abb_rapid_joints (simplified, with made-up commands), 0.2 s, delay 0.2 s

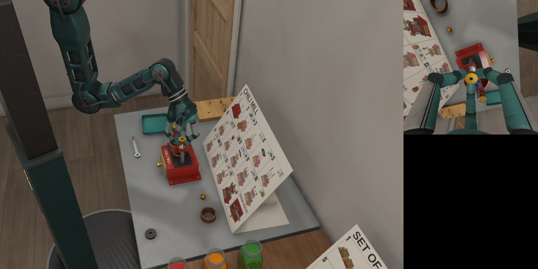R joints 41 -6 129 -18 -87 -156, 285 -222 184, 0 0 -100, -35 94 0, 20, tips 0 -18 152, 17 10 152, -15 9 152. Torso joints 829. Base. Camera -211 -985 1025, 45 59 -67, 81 -58 3
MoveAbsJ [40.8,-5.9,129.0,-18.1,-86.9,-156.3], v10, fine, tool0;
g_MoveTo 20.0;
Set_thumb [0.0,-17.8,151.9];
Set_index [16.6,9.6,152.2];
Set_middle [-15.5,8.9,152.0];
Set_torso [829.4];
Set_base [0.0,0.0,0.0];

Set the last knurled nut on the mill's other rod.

MoveAbsJ [40.8,-6.3,128.1,-18.1,-85.7,-155.9], v20, fine, tool0;
g_MoveTo 5.1;
Set_thumb [0.0,-7.7,147.5];
Set_index [4.7,0.6,145.9];
Set_middle [-2.3,1.4,145.5];
Set_base [0.1,0.0,0.0];
